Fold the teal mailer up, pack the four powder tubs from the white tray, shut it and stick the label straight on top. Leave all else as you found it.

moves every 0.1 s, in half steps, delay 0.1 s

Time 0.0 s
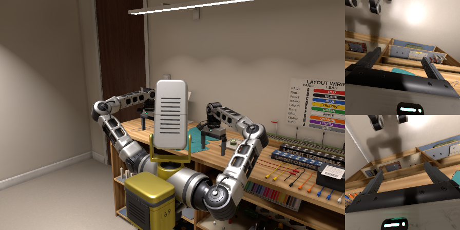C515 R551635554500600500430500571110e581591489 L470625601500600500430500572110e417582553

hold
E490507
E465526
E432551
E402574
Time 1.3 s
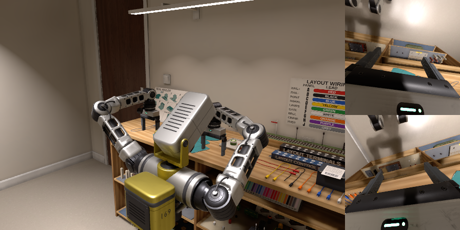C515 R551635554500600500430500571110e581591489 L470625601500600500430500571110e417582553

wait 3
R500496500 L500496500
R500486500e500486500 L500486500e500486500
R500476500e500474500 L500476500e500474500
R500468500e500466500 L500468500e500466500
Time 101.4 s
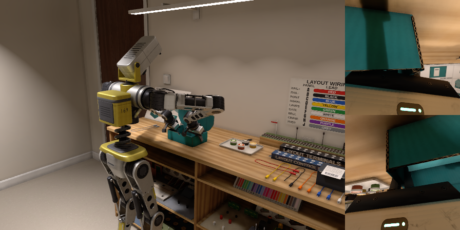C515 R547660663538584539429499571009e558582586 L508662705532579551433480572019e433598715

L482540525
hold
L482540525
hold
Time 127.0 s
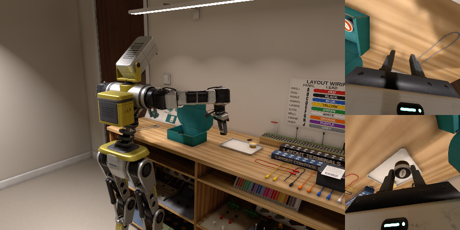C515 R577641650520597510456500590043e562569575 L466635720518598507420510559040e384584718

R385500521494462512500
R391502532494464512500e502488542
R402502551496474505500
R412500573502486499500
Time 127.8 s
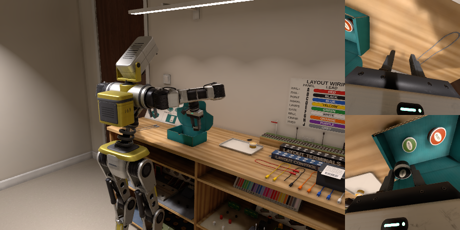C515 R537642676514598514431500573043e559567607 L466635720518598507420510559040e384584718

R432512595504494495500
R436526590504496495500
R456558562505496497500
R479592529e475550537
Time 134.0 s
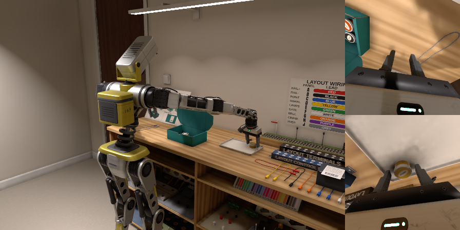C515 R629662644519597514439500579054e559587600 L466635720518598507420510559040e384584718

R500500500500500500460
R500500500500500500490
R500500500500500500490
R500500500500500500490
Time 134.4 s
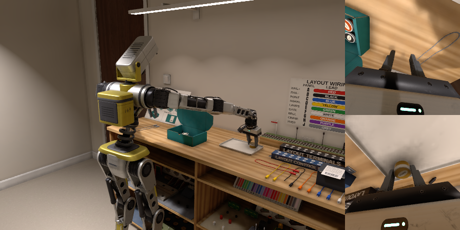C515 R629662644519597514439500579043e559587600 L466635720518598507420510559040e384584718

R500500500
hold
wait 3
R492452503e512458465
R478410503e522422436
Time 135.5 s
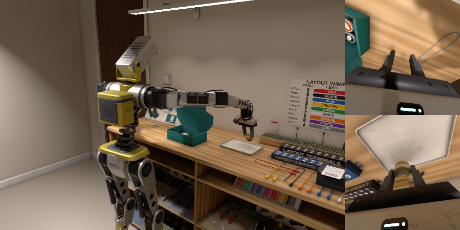C515 R617646645519597515437500578043e563572581 L466635720518598507420510559040e384584718

R384480512498494501500
R380482512498494501500
R381486514499492503500
R380488517498494504500e498490489
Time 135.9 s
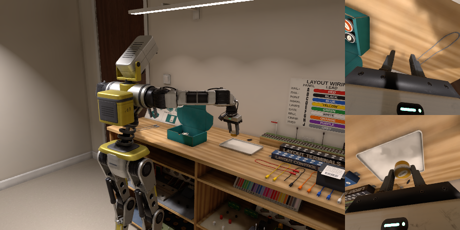C515 R592642648519597516434501575043e562570572 L466635720518598507420510559040e384584718

R380492517495494506500e501488512
R379498518492494510500e503490525
R382500526492496510500e504490541
R389502543495496506500e504490565
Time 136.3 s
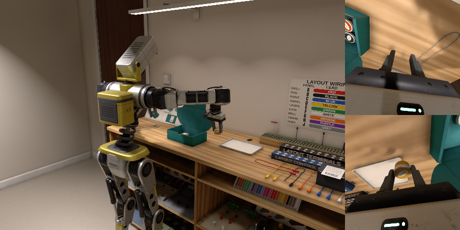C515 R566641651513598513431500572043e562568576 L466635720518598507420510559040e384584718

R402502565498496501500
R420504585503498498500
R433510597507498495500
R443520600510498493500e479506604
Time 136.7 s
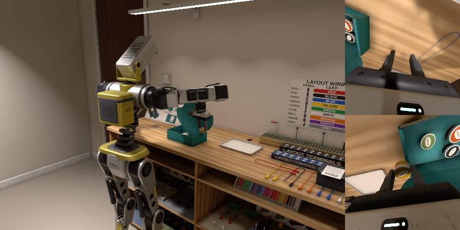C515 R546642666513598513429501571043e561567597 L466635720518598507420510559040e384584718

R455544582507498493500e476518592
R474582547e481540564
R490592517e488546532
R499568503503500501500e495534511
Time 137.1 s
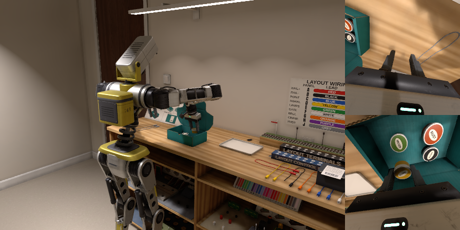C515 R538654681517597516429501570043e557574612 L466635720518598507420510559040e384584718

R502536499e498518504
R502518499
R502512499
hold
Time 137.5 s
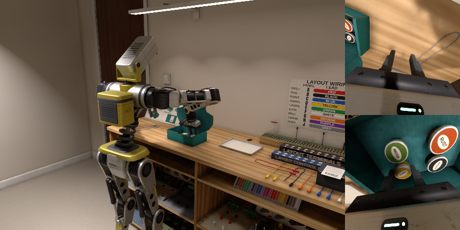C515 R538662681517597517429500570043e556577613 L466635720518598507420510559040e384584718

hold
R500500500500500500515
hold
hold
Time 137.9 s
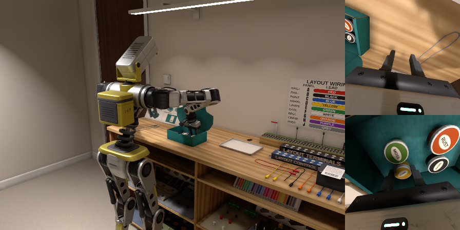C515 R538662681517597517429500570058e556577613 L466635720518598507420510559040e384584718

hold
R500496500
R500458500
R500410500
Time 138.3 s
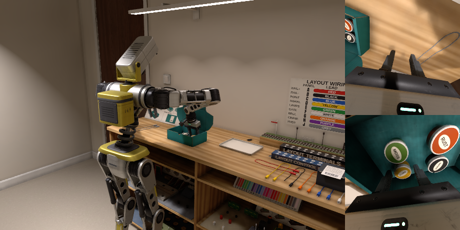C515 R538659681517597517429500570058e557575612 L466635720518598507420510559040e384584718

R500386500e506442481
R500390500e503442483
R501428502
R500474500
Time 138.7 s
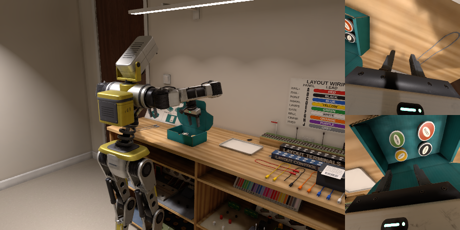C515 R538638681517597517429500570058e558564608 L466635720518598507420510559040e384584718

hold
hold
hold
B500500499
B500500490
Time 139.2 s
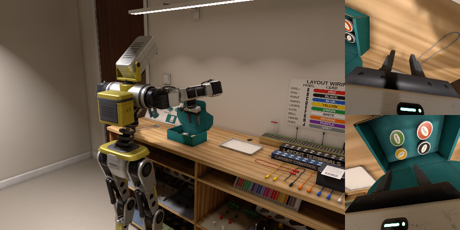C515 R538637681517597517429500570058e558564608 L466635720518598507420510559040e384584718

B500500473
R503500498 L502500499 B500500457
L503500498 B500500449
B500500453
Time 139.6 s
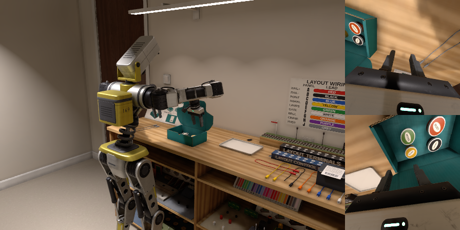C515 R546637669518597515437500578058e558564594 L479635716519598505427510568040e397584723

B500500466
hold
R497500503 L497500503
hold
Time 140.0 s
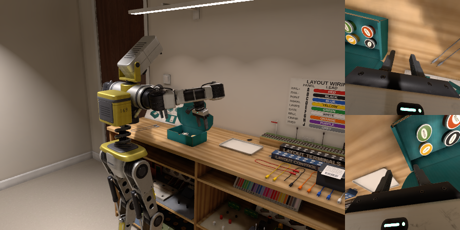C515 R550637662519597514442500581058e557564587 L485635713519598504431510572040e404584726

hold
hold
R504484501506486500497 L506496506501514493500
R507470501513470499496 L510492510503530486500
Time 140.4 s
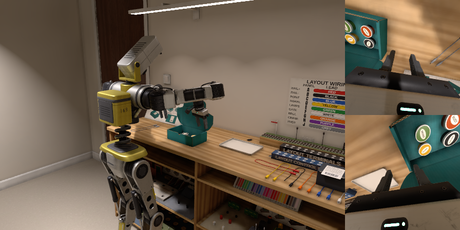C515 R550636663519597516439499579055e557564586 L485635714521598504434511575040e403584726

R508462500514464497500 L511488511503534483500
R510462502514466497500 L511488511503534483500
R508464503513466499500 L511490514503536483500
R507466501513466499496 L511490511503536483500
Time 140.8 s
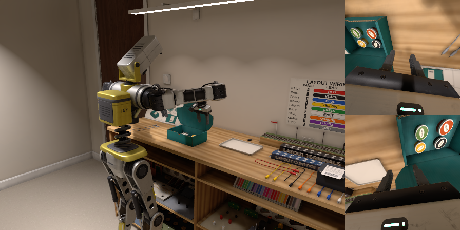C515 R552628663514594530420493560054e558563576 L488633716533594499458516589040e398584725

R506464503514464500500 L511488511503534483500
R507462501516464499500 L511488511503534483500
R508462500514466497500 L511490511503534483500
R507464501513466499496 L511490509503534483500
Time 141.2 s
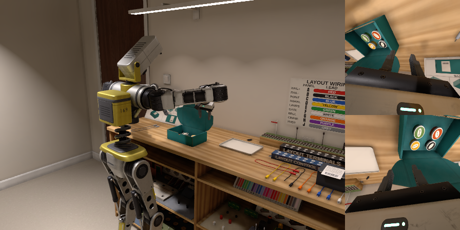C515 R553620663505590543407488536050e558564568 L490630719544589491485518597040e394585725

R507464501513466499500e496496473 L511490509503536483500
R506466500514466497500 L511490509503536483500e493502499
R504466501514464497500 L510490507503534483500e496502499
R506470503513464499496 L513490507504534482500e499506499
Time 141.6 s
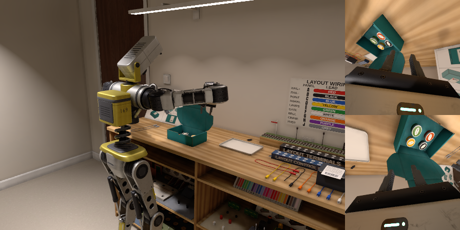C515 R555612663494585552401487510046e557564563 L493628720551584480512516598040e393586724

R504472504513466499500 L514490509504536482500e508508500
R504474504514466500500 L517488509503536483500
R503476503516464499500 L521486510503534483500
R504476504514464497500 L528486512503534483500
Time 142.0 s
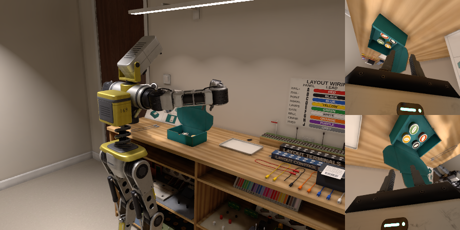C515 R555607664480580557402488482042e557566561 L496626722555577468539510591040e396588724

R506470509514466497500 L531486512503536483500
R507468513513466499497 L532488510503536483500
R507472518513464499497 L534488509503534483500
R507478521514464497500 L532488507504532484500
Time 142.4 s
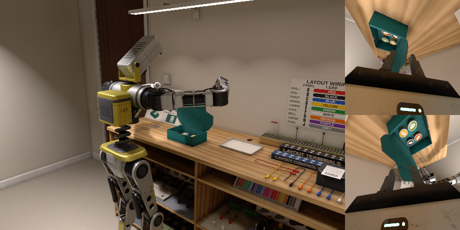C515 R557600667466574558410493457039e558568565 L503623725554571455563502578040e406590724

R505484526514466497500 L520492506503520489500
R504486527514466497500
R503488525513464499500
R504490524513468499500
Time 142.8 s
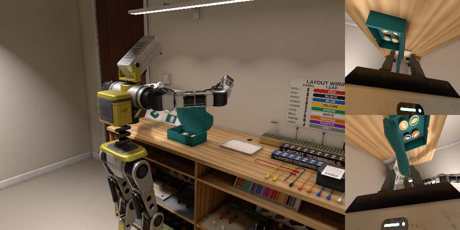C515 R558597672452569554425499434039e558570576 L506622725553569451569498572040e410591724

R503494517508480500500 L501500499
hold
hold
hold
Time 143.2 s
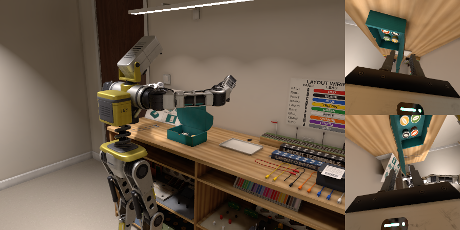C515 R558596674447567552431502428039e558570580 L506622725553569451569498572040e410591724

R481528521e499502507 L520528483
R463552539 L539552465500500503500e528518492
R461552541 L539556462
R473536529 L529538472500500500500
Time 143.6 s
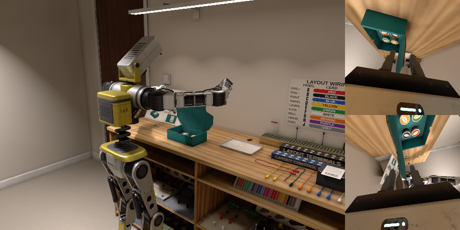C515 R552604680447567552431502428039e558572583 L512630720552570451569499572040e415594723

R484520515 L514522483
L506506497
hold
R499500499500500500461 L500500500500500500460
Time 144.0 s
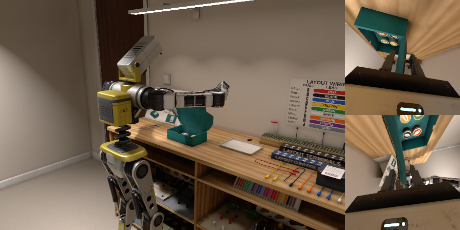C515 R550607682447567552431502428039e558573585 L514633718552570451569499572040e416595722

hold
R500500500
hold
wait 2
R499500499511500489500
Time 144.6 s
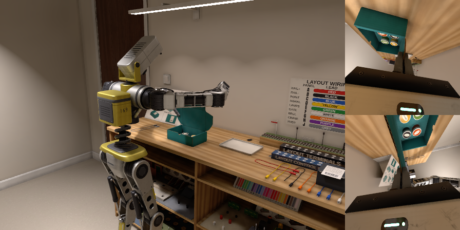C515 R550607682447567552431502428002e558573585 L514633718552570451569499572002e416595722

R496500496523500478500
R493502493527500473500
R494502494527500473500
R494502494527500473500
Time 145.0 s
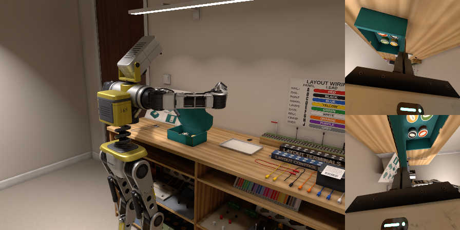C515 R549607681457565563432523430002e558575575 L514633718553570451569498572002e416595722

R496504496529500472500
R496504496529500472500
R496504496529500472500
R496504496527500473500
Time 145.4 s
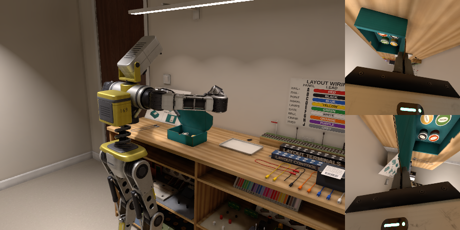C515 R548607680468559574438547436002e558577568 L514633718553570452569498572002e416595722

R496506496527500473500e495504466
R496506496529500472500
R496506496529500472500
R496506496527500473500
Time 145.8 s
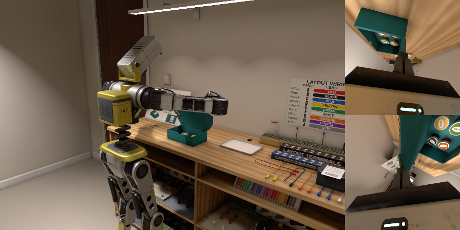C515 R547609679480546586452572450002e557579559 L514633718553570452569498572002e416595722

R497508497527500473500
R499508499527500473500
R499508499527500473500
R499508499527500473500
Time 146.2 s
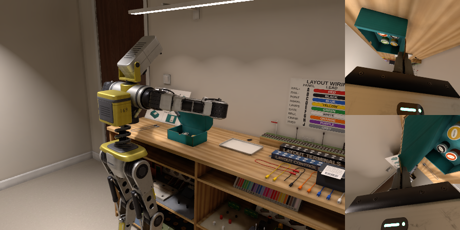C515 R546610678488531594468589467002e555583555 L514633718553570452569498572002e416595722

R499508499527500473500e483564486
R499508499527500473500e476576484
R499508499527500473500e470574490
R500508500529500472500e473566493
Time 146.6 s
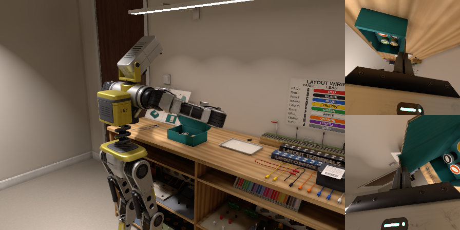C515 R546612678492513599486598486002e551597552 L514633718553570452569498572002e416595722

R500510500529500472500e475560497
R500508500527500473500e477550503
R500508503527500473500e482542507
R500508503527500473500e484536513
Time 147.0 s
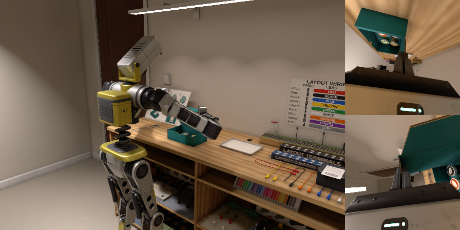C515 R546613678493494600506600507002e546607552 L514633718553570451569498572002e416595722

R500508503529502472500e484534515
R500508503529502472500e487530518
R500508503524500476500e491524520
R501502501504500496500e497506503
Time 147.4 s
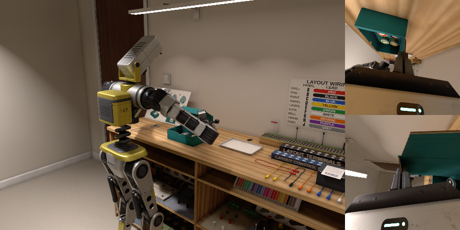C515 R546615678490475596525593527002e544613556 L514633718553570451569498572002e416595722

R499496501483500514500
R499492499473500524500
R499492499473500527500
R499492499473500527500
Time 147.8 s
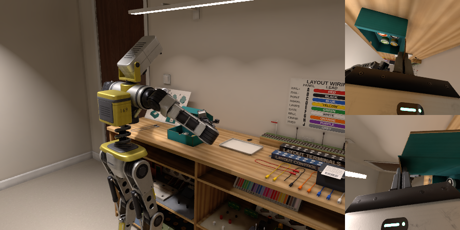C515 R546615678492483598518597518002e545611553 L514633718553570451569498572002e416595722

R500492500474500525520
R500492500474500525500
R499490496474500525524
R500488486474500525500
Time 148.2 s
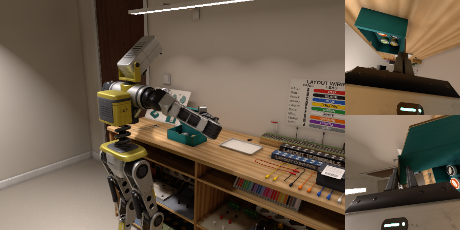C515 R546613678493504600495600495031e549600551 L514633718553570451569498572002e416595722

R503488477476500524500
R503492480484500515500
R502498490
hold
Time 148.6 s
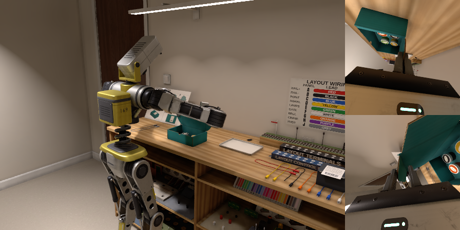C515 R546610674492517598481596481031e552588549 L514633718553570451569498572002e416595722

hold
Re497508500
Re496514499
Re496516499
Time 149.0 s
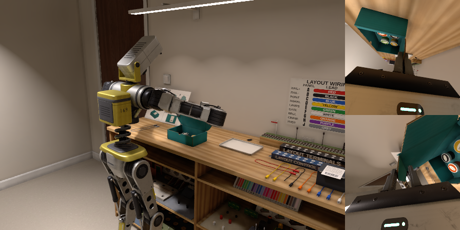C515 R546611674492517598482597481031e552589549 L514633718553570451569498572002e416595722

Re492528497
Re486542494
Re480558494
Re480550494
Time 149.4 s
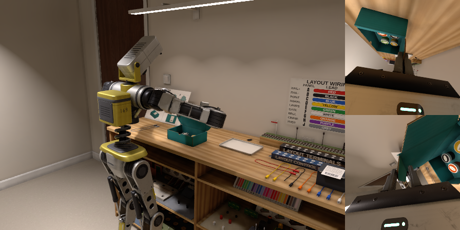C515 R546611674492517598481596481031e550596548 L514633718552570451569498572002e416595722

R500498500500500500509e484538498
R503494492493500507500e489522494
R506486480481500518500e497496489
R509478472476500524500
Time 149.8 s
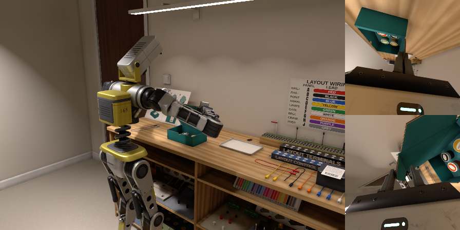C515 R546610673491519598480596479040e548601548 L514633718552570451569499572002e416595722

R509474469474500525500
R510472468473500527500
R513470470473500527500
R521484479473500527500
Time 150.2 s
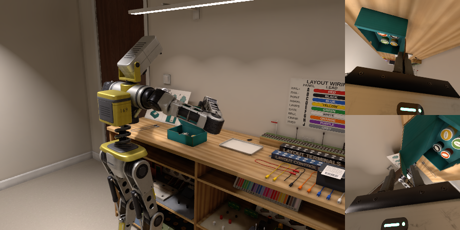C515 R549604666485538591460583460040e549593545 L514633718552570451569499572002e416595722

R531506489471500525500
R537520498471500525500
R538524499471500525500
R537524498471500525500
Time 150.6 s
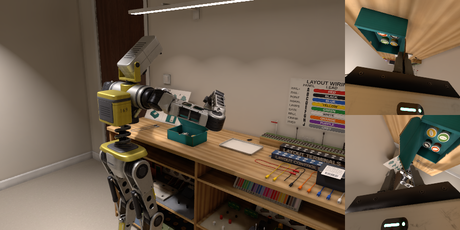C515 R555605664477552582446563444040e552593552 L514633718552570451569499572002e416595722

R538524496471502525500
R537522498471502525500
R534522498470500527500
R528522497470500527500
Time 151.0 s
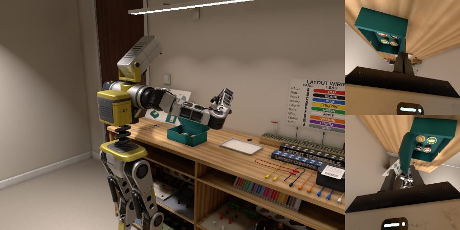C515 R563610663466563570436538433040e555593562 L514633718552570451569499572002e416595722

R523522497471502525500
R517536503471502525500
R514556511471500525500
R494568525480500517500e497510554
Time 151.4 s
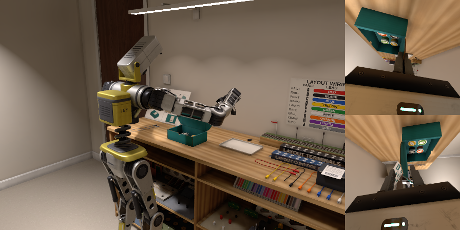C515 R568615663454568557431514429040e556593571 L514633718552570451569499572002e416595722

R470568538e494518531
R461558538
R467544532
R483524520
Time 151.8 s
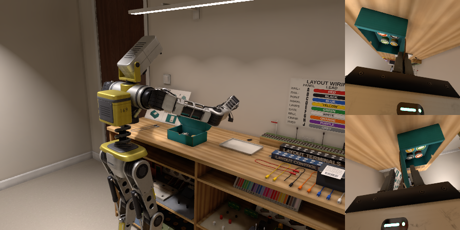C515 R563629670449569551431502428040e554596580 L514633718552570451569499572002e416595722

R493510507
hold
R500500500500500500460
hold
